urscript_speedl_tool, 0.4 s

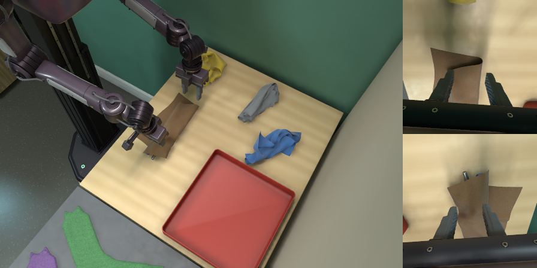R -131 1077 571, 13 98 13, -84 4 53, 40. L -12 1081 768, 0 99 -16, 84 -8 -53, 50. Base. Camera 1957, 2 88 48, 100 -2 0

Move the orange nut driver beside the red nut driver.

speedl(in_tool([0.033, 0.001, -0.009, -0.02, -0.03, 0.00]), a=5) # right
rq_move(163) # right
speedl(in_tool([0.000, 0.000, 0.000, 0.00, 0.00, 0.00]), a=5) # left
rq_move(140) # left
set_base([0.000, 0.000, 0.000])
